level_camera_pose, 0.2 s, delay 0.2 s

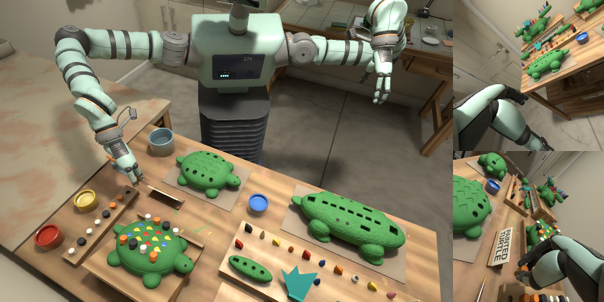R -233 549 394, 3 100 -5, 56 -6 -83, 6, tips 13 29 104, 21 45 105, 4 50 105. L 425 425 626, 0 100 0, -7 0 100, 81, tips 13 10 103, 18 -89 104, 3 -90 105. Base. Camera 632, 1 74 67, 100 -2 0
R442637349503600495556494417006t500500500i500500500m500500500 L606606406500600500493500600081t500500500i500500500m500500500 B500500500

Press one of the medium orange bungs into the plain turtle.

R458635350502600494529494404000t501512496i498494498m500493497
